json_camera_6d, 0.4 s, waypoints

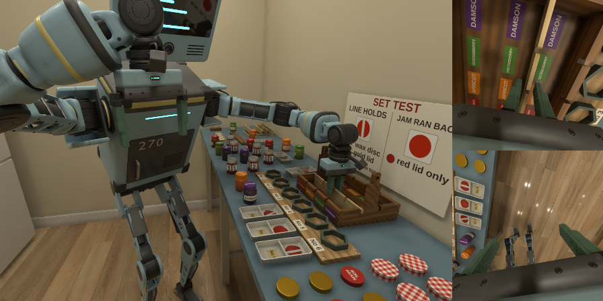R -139 -32 466, 1 95 32, -76 22 -61, 110. L 385 144 843, 1 95 32, -98 7 -17, 22. Base. Camera 460, -1 -95 -32
{"right": {"position": [-0.139, -0.032, 0.466], "rotation": [0.649, 0.238, -0.722, -0.760, 0.215, -0.613], "gripper": 0.110}, "left": {"position": [0.385, 0.144, 0.843], "rotation": [0.179, 0.316, -0.932, -0.984, 0.071, -0.165], "gripper": 0.022}, "base": [0.000, 0.000, 0.000]}

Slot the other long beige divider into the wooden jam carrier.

{"right": {"position": [-0.139, -0.032, 0.466], "rotation": [0.649, 0.238, -0.722, -0.760, 0.215, -0.613], "gripper": 0.110}, "left": {"position": [0.377, 0.088, 0.835], "rotation": [0.179, 0.316, -0.932, -0.984, 0.071, -0.165], "gripper": 0.022}, "base": [0.000, 0.000, 0.000]}
